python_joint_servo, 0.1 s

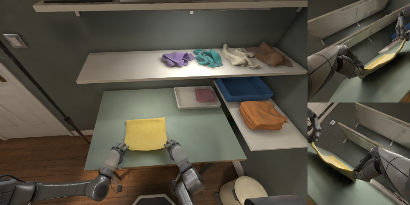R joints -27 -5 -15 88 -42 27 29, 438 -99 872, 71 29 -64, 59 24 77, 0, tips 16 36 136, 24 51 134, 6 55 137, -11 51 131. L joints 20 45 -93 86 -89 -66 142, 436 141 871, 71 -29 -64, -59 24 -77, 0, tips 17 -41 135, 26 -56 136, 6 -54 136, -11 -51 131. Torso joints 928. Base. Camera 130 -3 1623, 65 -4 -76, -6 -100 0
right.servo_j([-0.463, -0.079, -0.259, 1.534, -0.725, 0.467, 0.500])
right.gripper.move(0.000)
right.move_thumb(0.016, 0.036, 0.136)
right.move_index(0.024, 0.051, 0.134)
right.move_middle(0.006, 0.055, 0.137)
right.move_ring(-0.011, 0.051, 0.131)
left.servo_j([0.343, 0.785, -1.619, 1.498, -1.550, -1.157, 2.482])
left.gripper.move(0.000)
left.move_thumb(0.017, -0.041, 0.135)
left.move_index(0.026, -0.056, 0.136)
left.move_middle(0.006, -0.054, 0.136)
left.move_ring(-0.011, -0.051, 0.131)
torso.move(0.928)
base.move(0.000, 0.000, 0.000)

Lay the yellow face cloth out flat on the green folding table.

right.servo_j([-0.492, -0.063, -0.286, 1.515, -0.639, 0.493, 0.411])
right.move_thumb(0.018, 0.056, 0.130)
right.move_index(0.023, 0.045, 0.132)
right.move_middle(0.006, 0.047, 0.133)
left.servo_j([0.312, 0.763, -1.633, 1.463, -1.577, -1.186, 2.494])
left.move_thumb(0.019, -0.056, 0.130)
left.move_index(0.023, -0.046, 0.132)
left.move_middle(0.006, -0.050, 0.134)
